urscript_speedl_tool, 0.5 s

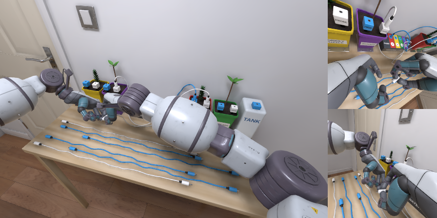R -240 462 480, -44 90 -1, -36 -17 92, 0, tips 24 43 133, 27 70 137, 9 56 77. L -282 489 483, 54 43 -72, -39 -63 -67, 14, tips 25 -33 133, 26 -82 135, 9 -54 90. Base. Camera 578, 1 65 76, 100 -2 0

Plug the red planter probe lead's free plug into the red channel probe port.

speedl(in_tool([-0.024, 0.013, -0.014, 0.02, -0.16, -0.08]), a=5) # right
rq_move(254) # right
set_thumb([0.000, 0.000, 0.000]) # right
set_index([0.000, 0.000, 0.000]) # right
set_middle([0.000, 0.000, 0.000]) # right
speedl(in_tool([-0.003, 0.012, -0.013, 0.10, -0.16, 0.11]), a=5) # left
rq_move(215) # left
set_thumb([-0.001, 0.009, 0.000]) # left
set_index([-0.002, -0.010, 0.000]) # left
set_middle([0.000, 0.000, 0.000]) # left
set_base([0.000, 0.000, 0.000])
